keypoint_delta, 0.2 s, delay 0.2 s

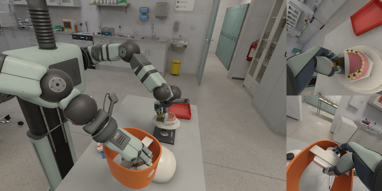R -2 347 300, 24 90 35, 82 0 -57, 54, tips 12 6 104, 19 74 105, 5 72 105, -8 37 47. L 113 471 667, 0 100 -1, 39 -1 -92, 18, tips 13 -25 104, 21 -54 105, 6 -57 105, -8 -37 47. Base. Camera 1448, 2 47 88, 100 -4 0

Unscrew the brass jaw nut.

R500499501512500491487500509t502527496i498485499m500487498r500500500 L498501500507499526493499470t500481493i498508497m499510496r500500500 B500500500
